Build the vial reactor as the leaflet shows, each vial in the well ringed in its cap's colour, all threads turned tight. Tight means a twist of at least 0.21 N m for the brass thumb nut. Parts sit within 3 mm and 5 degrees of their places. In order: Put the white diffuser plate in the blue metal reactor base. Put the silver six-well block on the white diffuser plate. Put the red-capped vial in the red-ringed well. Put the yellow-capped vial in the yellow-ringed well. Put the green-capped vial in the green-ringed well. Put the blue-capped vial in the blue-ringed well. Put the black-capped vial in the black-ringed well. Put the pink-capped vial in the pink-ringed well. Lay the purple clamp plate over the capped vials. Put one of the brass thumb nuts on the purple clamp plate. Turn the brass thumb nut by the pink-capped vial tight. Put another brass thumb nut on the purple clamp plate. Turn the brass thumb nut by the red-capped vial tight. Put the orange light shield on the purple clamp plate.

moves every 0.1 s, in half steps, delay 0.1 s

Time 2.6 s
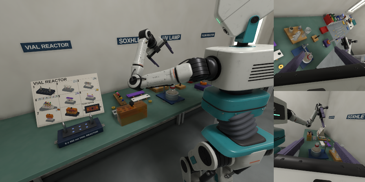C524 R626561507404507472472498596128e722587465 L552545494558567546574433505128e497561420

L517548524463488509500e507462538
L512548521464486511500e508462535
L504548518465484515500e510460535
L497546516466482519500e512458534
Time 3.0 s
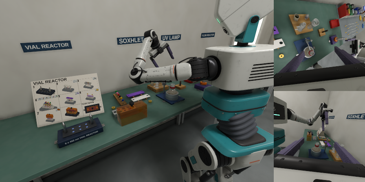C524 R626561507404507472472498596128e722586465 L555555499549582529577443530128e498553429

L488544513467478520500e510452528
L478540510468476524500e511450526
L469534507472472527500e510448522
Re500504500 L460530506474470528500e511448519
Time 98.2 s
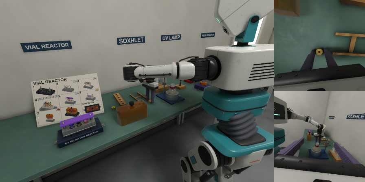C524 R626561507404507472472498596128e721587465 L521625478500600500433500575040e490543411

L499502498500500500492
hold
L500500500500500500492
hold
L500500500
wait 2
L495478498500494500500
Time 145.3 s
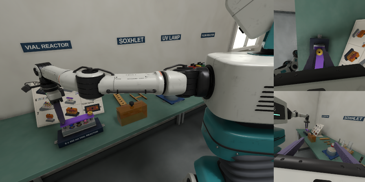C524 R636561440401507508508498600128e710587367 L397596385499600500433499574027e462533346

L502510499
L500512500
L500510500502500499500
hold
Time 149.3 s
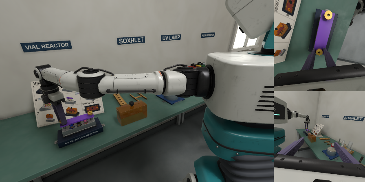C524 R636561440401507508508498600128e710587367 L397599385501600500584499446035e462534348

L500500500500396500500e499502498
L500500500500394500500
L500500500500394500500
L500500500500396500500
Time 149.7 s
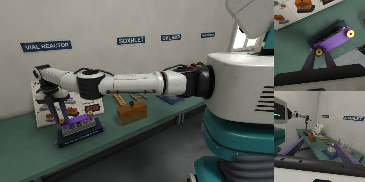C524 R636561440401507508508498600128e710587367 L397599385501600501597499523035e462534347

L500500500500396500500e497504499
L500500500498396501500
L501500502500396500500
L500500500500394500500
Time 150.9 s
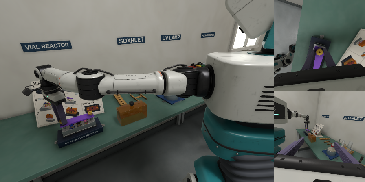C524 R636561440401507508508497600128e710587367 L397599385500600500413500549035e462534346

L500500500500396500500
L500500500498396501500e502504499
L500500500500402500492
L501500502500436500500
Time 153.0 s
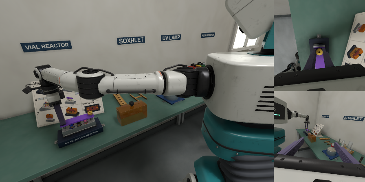C524 R636561440401507508508498600128e710587367 L397599385500600500451500587027e462533347

L500500500502606499500
L500500500502604499500
L500500500502604499500
L500500500502606499500e500506500
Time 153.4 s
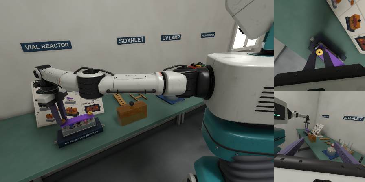C524 R636561440401507508508498600128e710587367 L397599385501600500528500596027e462534347

L500500500502606499500
L500500500502606499500
L502500499502606499500
L502500499502604499500
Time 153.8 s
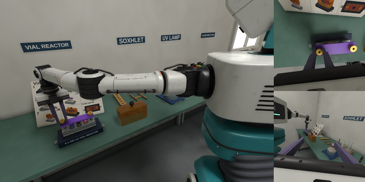C524 R636561440401507508508498600128e710586367 L397599385501600500589500546027e462534347

L502500499502604499500e498506501
L502500499502606499500
L502500499502606499500
L502500499500606500500
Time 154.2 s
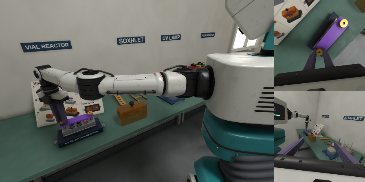C524 R636561440401507508508498600128e710587367 L397599385501600500595500468027e462534347

L502500499500606500500
L502500499500606500500e497506503
L502500499500606500500
L502500499500604500500
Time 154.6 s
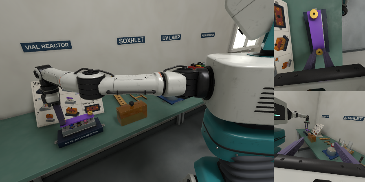C524 R636561440401507508508498600128e710587367 L397599385501600500543500410027e462534347

L502500499500604500500
L502500499500598500510
L502500499500562500509
hold
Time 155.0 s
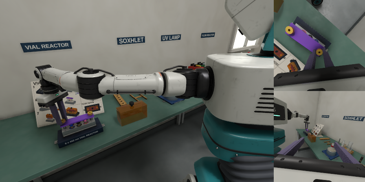C524 R636561440401507508508498600128e710587367 L397599385500600500471500404027e462534347

L500500500
L498500501500492500500
L500500500500456500500
L500500500500416500500e498504501
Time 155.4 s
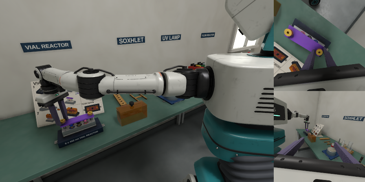C524 R636561440401507508508498600128e710587367 L397599385500600500474500403036e462534347

L500500500500398500500
L501502502499394498500
L500500500499394498500e499506504
L500500500500394500500
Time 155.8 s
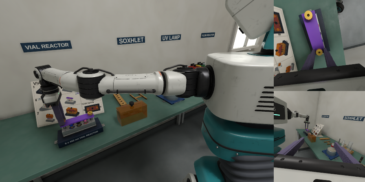C524 R636561440401507508508498600128e710587367 L397599385501600500548499413036e462534348

L500500500500394500500
L500500500498396501500
L501500502500396500500
L500500500500394500500e501506496
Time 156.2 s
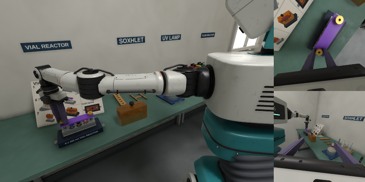C524 R636561440401507508508498600128e710587367 L397599386501600500597499474036e462534348

L499500498500394500500
L500500500500394500500
L500500500498394501500
L500500500500396500500
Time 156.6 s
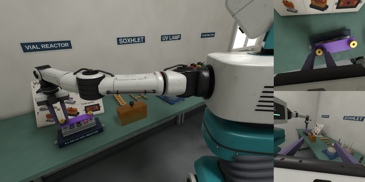C524 R636561440401507508508498600128e710587367 L397599385501600501585499552036e462534347

L500500500500396500500
L500500500499394498500e501504502
L499500503500394500500
L500500500500394500500
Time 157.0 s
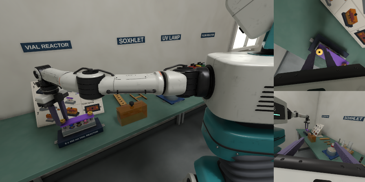C524 R636561440401507508508498600128e710587367 L397599385501600501522499598036e462534347

L499498498498394501500
L500500500500394500500e498502501
L501500502500396500500
L500500500499396498500
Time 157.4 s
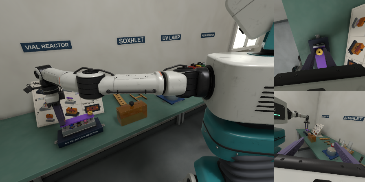C524 R636561440401507508508498600128e710587367 L397599385500600501444499583036e462534346

L500500500499394498500e498502507
L500500500500394500500
L500500500498394501500
L501500497498402501492
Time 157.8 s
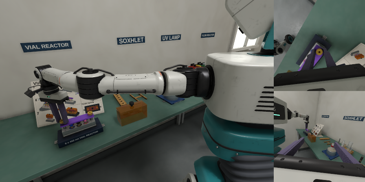C524 R636561440401507508508497600128e710587367 L397599385500600500402500518036e462534346

L501500502500436500500
L499500498500472500500
L500500500500494500492
L500500500500500500492
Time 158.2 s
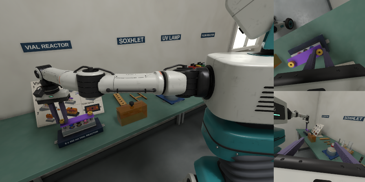C524 R636561440401507508508498600128e710587367 L397599385500600500403500477027e462533347

hold
L500500500500500500492
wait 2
L500500500500546500500e498506501
L500500500500590500500
L500500500502604499500
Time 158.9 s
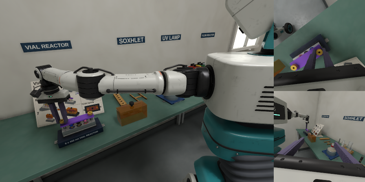C524 R636561440401507508508497600128e710587367 L397599385500600500400500501027e462533347

L500500500500606500500e501504497
L500500500500606500500
L500500500502606499500
L500500500500606500500
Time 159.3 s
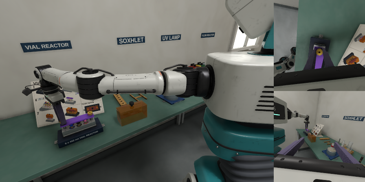C524 R636561440401507508508498600128e710587367 L397599385500600500432500573027e462534347

L500500500500606500500e499504503
L503500501502606499500
L502500499502606499500
L502500499502606499500
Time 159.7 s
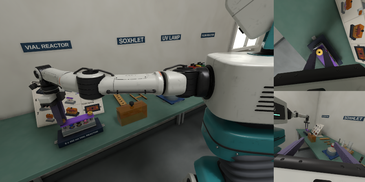C524 R636561440401507508508498600128e710587367 L397599385500600500506500600027e462534347

L502500499502606499500e498508501
L502500499502606499500
L502500499502606499500
L502500499502606499500
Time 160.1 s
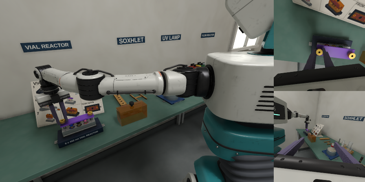C524 R636561440401507508508497600128e710587367 L397599385500600500576500565027e462534347

L502502499502606499500
L502502499501608497500
L502502499499608498500e500504506
L502502499500606500500
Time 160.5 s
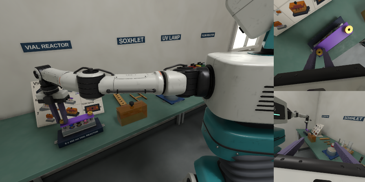C524 R636561440401507508508498600128e710587367 L397599385501600500599499489027e462534347

L502502499500606500500
L502502499500606500500
L502502499500606500500e498504501
L500502500500606500500
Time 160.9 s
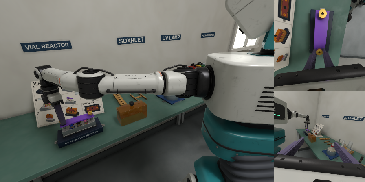C524 R636561440401507508508498600128e710587367 L397599385501600500561500420027e462534347

L500502500500606500500
L500502500500606500500
L500502500500598500510e499508498
L500502500500562500509
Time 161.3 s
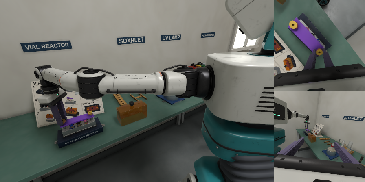C524 R636561440401507508508498600128e710587367 L397599385500600500485500401027e462534347

hold
L500500500
L500498500500492500500
L500500500500454500500
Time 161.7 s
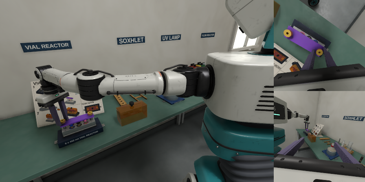C524 R636561440401507508508498600128e710587367 L397599385500600499468500405036e462535347

L500500500500414500500
L500500500500396500500
L500500500500392500500
L500500500500392500500e500502500
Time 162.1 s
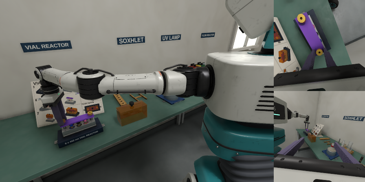C524 R636561440401507508508498600128e710587367 L397599385501600500531500405036e462534347

L500500500500394500500
L500500500500394500500
L500500500500392500500e499502498
L500500500500392500500
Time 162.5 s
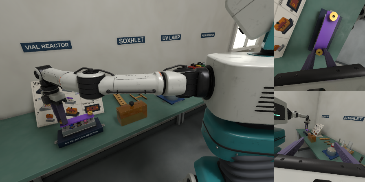C524 R636560440401507508508498600128e710587367 L397599385501600500591499458036e462534347

L500500500500392500500
L500500500500392500500
L500500500500394500500e499502498
L500500500500394500500
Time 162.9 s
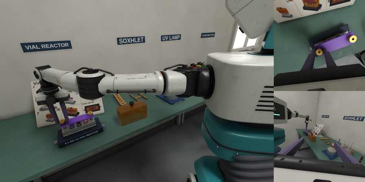C524 R636561440401507508508498600128e710587367 L397599385501600501593499538036e462534347

L500500500500392500500
L500500500500392500500e499500498
L500500500500392500500
L500500500499392498500
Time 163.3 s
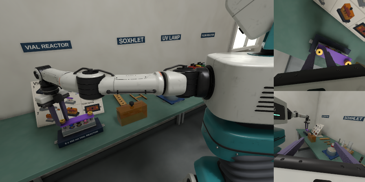C524 R636561440401507508508498600128e710587367 L397599385500600501536499593036e462534346

L500500500499394498500e501500502
L499500503498394501500
L500500500498392501500
L500500500500392500500e499506498
